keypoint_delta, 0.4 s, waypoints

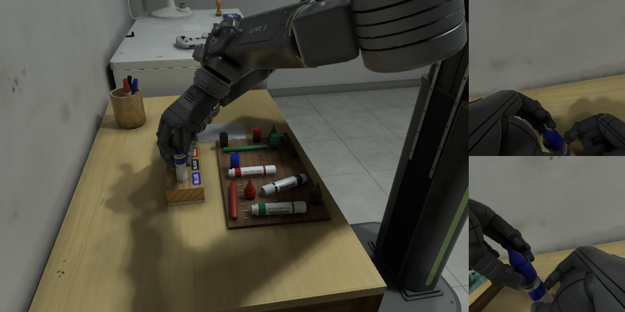R -109 367 554, 31 34 -89, -94 -2 -33, 7, tips 13 26 104, 13 54 105, 6 38 53, -9 36 47, -18 35 43. L -107 321 549, -16 97 16, 72 0 70, 26, tips 12 -20 104, 20 -59 105, 5 -59 106, -8 -34 55, -18 -33 50. Base. Camera 1195, -1 54 84, 100 1 0

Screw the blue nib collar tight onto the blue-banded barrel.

R500501501493498496506498501t502519493i503481493r500500500l500500500 L498500500500501493509501508t500496500i500504500m500506499r500500500l500500500 B501500500
